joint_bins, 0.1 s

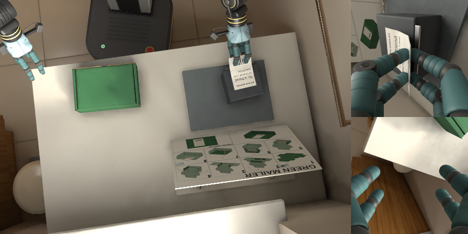R joints 20 52 -42 129 35 -82 10, 432 -182 970, 41 8 -91, 62 71 35, 75, tips 18 -45 131, 19 46 131, -19 46 131, -19 -46 131. L joints 5 105 -72 123 -31 -40 139, 331 490 911, 67 24 -71, -67 -23 -71, 0, tips 19 5 130, 19 -7 130, -19 -7 130, -19 5 130. Torso joints 810. Base. Camera 685 306 2134, -12 -1 -99, -10 100 0

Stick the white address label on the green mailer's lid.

128 128 128 128 128 128 128 171 128 128 128 128 128 128 128 128 128 128 128 128 130 138 129 135 131 130 129 0 128 128 128 128 128 128 128 128 128 128 128 128 128 128 128 128
